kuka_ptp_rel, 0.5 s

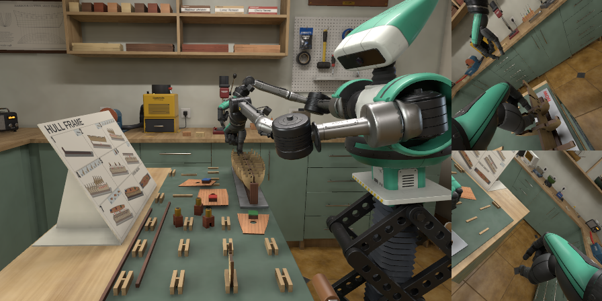R joints 85 78 -61 87 91 -71 -8, 547 -439 173, 0 0 -100, 96 29 0, 4, tips 15 33 124, 16 61 125, 6 44 74, -10 40 66, -21 39 60. L joints 84 0 -72 74 79 -63 -9, 482 -211 96, -1 -5 -100, -21 98 -5, 2, tips 16 -34 124, 16 -57 126, 7 -45 63, -10 -43 56, -22 -42 51. Torso joints 241. Base. Camera 442 970 335, 8 -98 -19, -100 -8 1

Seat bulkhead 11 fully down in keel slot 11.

R: GRIP(4.0)
L: PTP_REL {A1 0.60, A2 0.12, A3 0.50, A4 0.27, A5 0.34, A6 -0.70, A7 0.23}
L: GRIP(4.7)
L: SET_index({index_x 0.4, index_y -1.3, index_z -0.1})
L: SET_middle({middle_x -0.9, middle_y 1.8, middle_z 9.2})
L: SET_ring({ring_x 0.3, ring_y 4.1, ring_z 8.8})
L: SET_little({little_x 0.7, little_y 3.3, little_z 5.9})
